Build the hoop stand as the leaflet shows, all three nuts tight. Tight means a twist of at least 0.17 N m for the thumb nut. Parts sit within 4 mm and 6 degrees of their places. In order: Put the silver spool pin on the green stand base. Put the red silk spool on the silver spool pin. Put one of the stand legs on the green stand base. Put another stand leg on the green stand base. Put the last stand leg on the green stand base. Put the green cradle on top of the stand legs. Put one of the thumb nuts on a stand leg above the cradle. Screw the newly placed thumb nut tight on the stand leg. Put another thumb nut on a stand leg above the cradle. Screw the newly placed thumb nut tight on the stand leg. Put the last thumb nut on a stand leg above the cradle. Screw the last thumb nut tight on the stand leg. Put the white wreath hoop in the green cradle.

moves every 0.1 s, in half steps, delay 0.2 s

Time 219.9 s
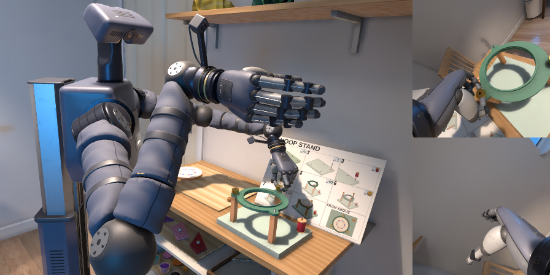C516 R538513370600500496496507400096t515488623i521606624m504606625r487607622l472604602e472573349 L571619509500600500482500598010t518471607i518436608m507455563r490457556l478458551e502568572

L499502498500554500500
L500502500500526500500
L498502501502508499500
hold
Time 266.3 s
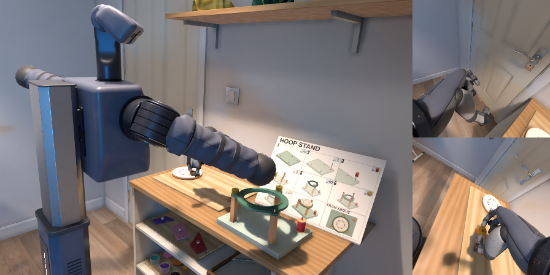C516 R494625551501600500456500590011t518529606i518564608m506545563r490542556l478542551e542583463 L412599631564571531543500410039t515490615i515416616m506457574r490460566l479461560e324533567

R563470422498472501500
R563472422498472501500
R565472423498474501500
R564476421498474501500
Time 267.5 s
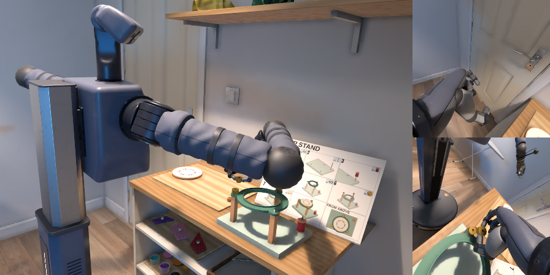C516 R535609499500600500412500548011t518529606i518564608m506545563r490542556l478542551e545563414 L412599631564571531543500410039t515490615i515416616m506457574r490460566l479461560e324533567

R565502418499474498500
R563510422499474498500
R557516428497476499500
R544520445497480499500
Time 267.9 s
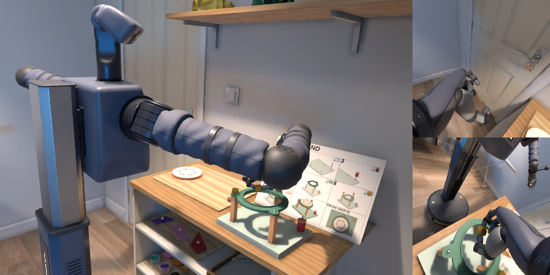C516 R551609479501600501404500527011t518529606i518564608m506545563r490542556l478542551e542560406 L412599631564571531543500410039t515490615i515416616m506457574r490460566l479461560e324533567

R531524461498486501500
R517522480
R506516493499498498500
R502508499
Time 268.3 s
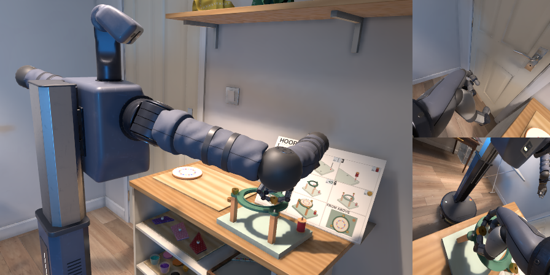C516 R558614470500600500401500516011t518529606i518564608m506545563r490542556l478542551e541560405 L412599631564571531543500410039t515490615i515416616m506457574r490460566l479461560e324533567

R500502500
hold
hold
hold
R500502500
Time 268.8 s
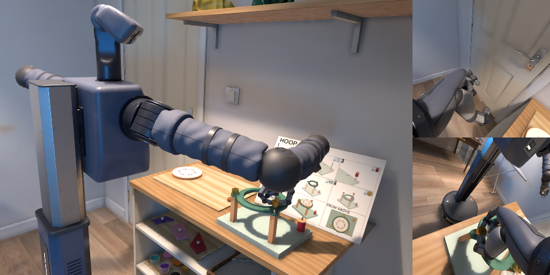C516 R558615470501600500401501516011t518529606i518564608m506545563r490542556l478542551e541561405 L412599631564571531543500410039t515490615i515416616m506457574r490460566l479461560e324533567

R500504500
R498508501501500502500
R498510501
R500510500
R502510499
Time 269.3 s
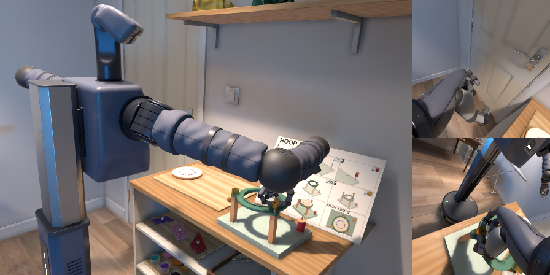C516 R558616470500600501401500516011t518529606i518564608m506545563r490542556l478542551e541561405 L412599631564571531543500410039t515490615i515416616m506457574r490460566l479461560e324533568

R500510500
R500510500
R500508500
hold
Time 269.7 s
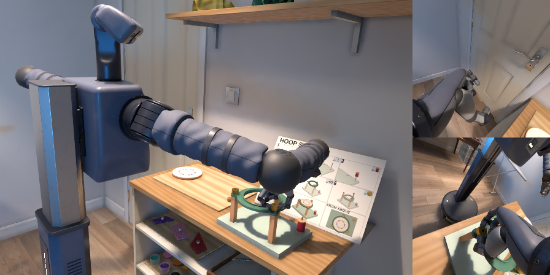C516 R558618470500600501401500516010t518529606i518564608m506545563r490542556l478542551e541562405 L412599631564571531543500410039t515490615i515416616m506457574r490460566l479461560e324533568

hold
R500500500500522500500
R502500499500550500500t500507497i501490495r500501499
R501500497500576500500
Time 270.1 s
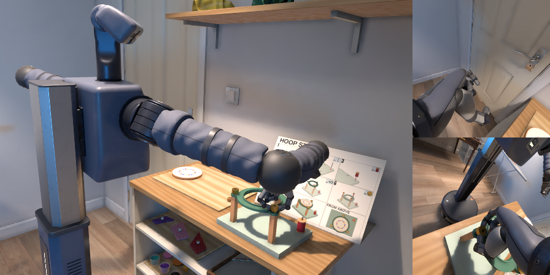C516 R558619470500600501402500518010t518530606i518563608m506545563r490542556l478542551e541562405 L412599631564571531544500410039t515490615i515416616m506457574r490460566l479461560e324533568

R501500497500596500500
R504500498500606500500t501507497
R504500498502608499500
R501500497502600499500
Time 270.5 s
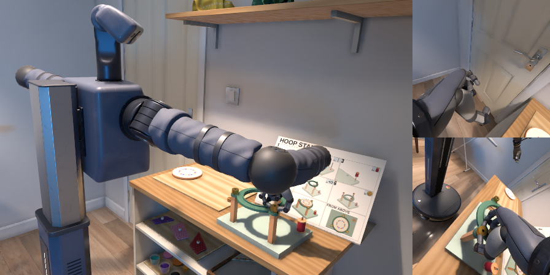C516 R558619469500600499431501572010t517530606i518563608m506545563r490543556l478542551e535557394 L412599631564571531543500410039t515490615i515416616m506457574r490460566l479461560e324533568

R499500498502592499500
R499500498502582499500e465468467
R499500498500568500500
R500500500500560500500
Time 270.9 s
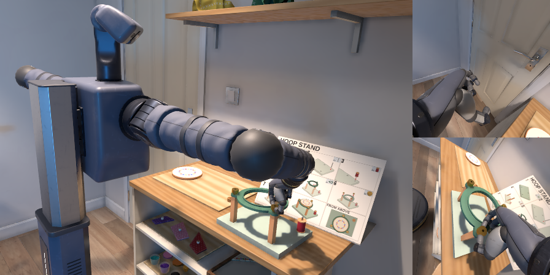C516 R559619469500600499504501600010t517530606i518563607m506545563r490543556l478542551e522544381 L412599631564571531544500410039t515490615i515416616m506457574r490460566l479461560e324533567

R500500500500556500500
R499500498500556500500
R499500498500558500500
R500500500500558500500
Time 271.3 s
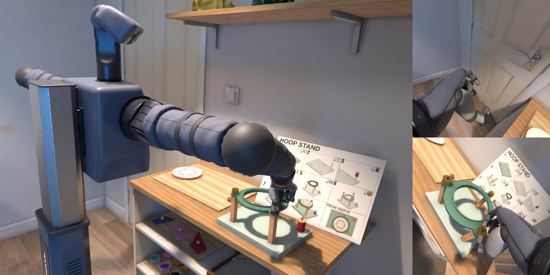C516 R559619469500600499541501591010t517530606i518563608m506545563r490543556l478542551e520542379 L412599631564571531543500410039t515490615i515416616m506457574r490460566l479461560e324533567

R500500500500560500500
R500500500500570500500
R500500500502584499500
R500500500501594497500
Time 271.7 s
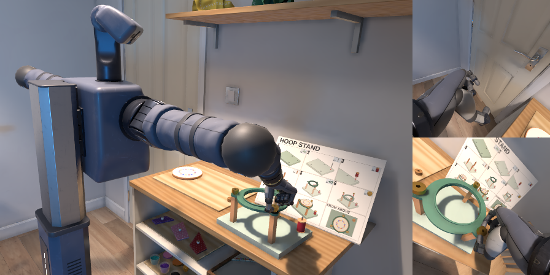C516 R558619468500600499577501564010t517530606i518563607m506545563r490543556l478542551e520542379 L412599631564571531543500410039t515490615i515416616m506457574r490460566l479461560e324533567

R500500500500602500500
R498500501498596501500
R498500501498576501500
R497500499498548501500
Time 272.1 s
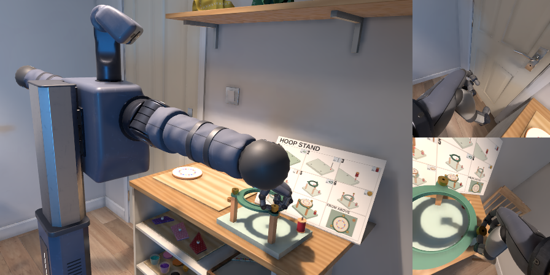C516 R558619468500600501600500498010t517530606i518563608m506545563r490543556l478542551e529552387 L412599631564571531544500410039t515490615i515416616m506457574r490460566l479461560e324533567

R497500499498522501500
hold
hold
hold
